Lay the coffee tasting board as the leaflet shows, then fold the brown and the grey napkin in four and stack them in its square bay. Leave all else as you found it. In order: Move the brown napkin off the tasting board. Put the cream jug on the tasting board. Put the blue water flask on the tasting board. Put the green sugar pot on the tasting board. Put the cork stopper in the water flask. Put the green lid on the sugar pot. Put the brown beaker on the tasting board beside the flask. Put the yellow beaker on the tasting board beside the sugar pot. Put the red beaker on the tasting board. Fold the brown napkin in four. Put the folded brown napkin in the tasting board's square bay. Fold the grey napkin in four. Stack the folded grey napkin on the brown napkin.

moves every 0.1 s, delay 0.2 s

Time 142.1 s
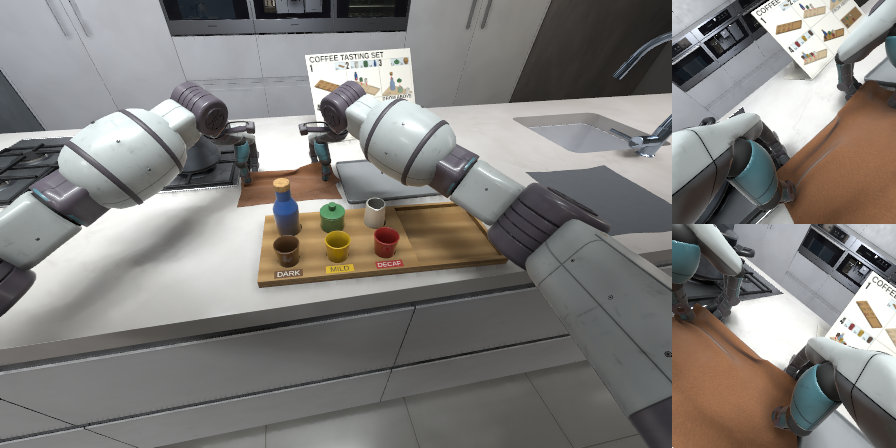C542 R487604427500600500463500593032t521532653i530585655m506583654e579570325 L434603421500600500497500400026t522465653i530418655m506419655e372573299 E500542

R499501497t500492500i500504500m500506500
R499501497t500488499i499508500m500509500
Rt500487499i499509500m500508500
Rt500490499i499509500
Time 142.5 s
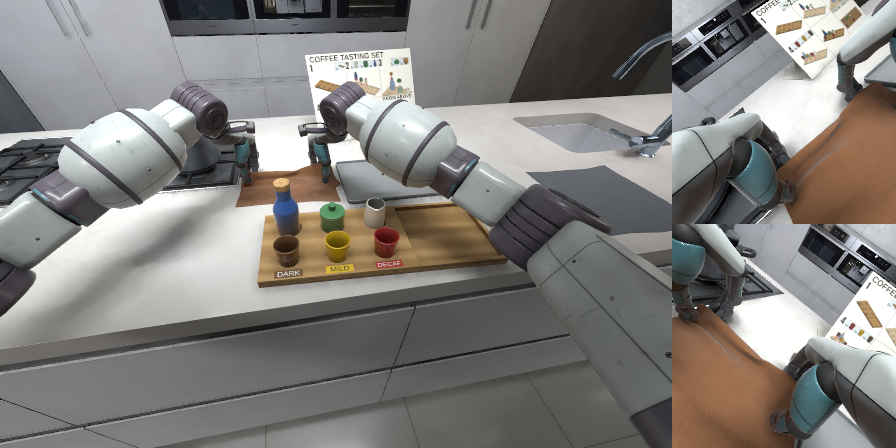C542 R487604426500600500463500593047t521523653i530591654m506590654e580570324 L434603421500600500497500400026t522465653i530418655m506419655e372573299 E500542

Rt500500501
Rt500505501i500504500
Ri501502500
Rt500504500i501500500m500499500
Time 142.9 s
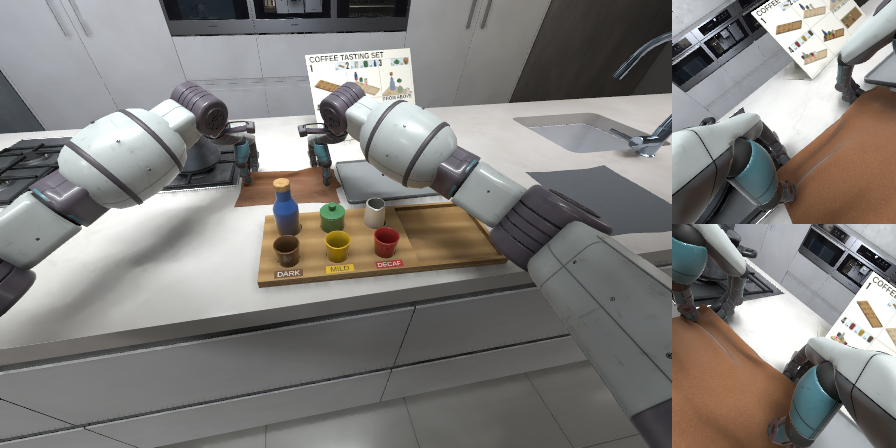C542 R487604426500600500463500593059t521517653i529598654m506595654e580571324 L434603421500600500497500400026t522465653i530418655m506419655e372573299 E500542

Rt500507499i500494500m500497499
Rt501511498i500491499m500496499
Rm500496500
Rt500505500i500495500m500497500
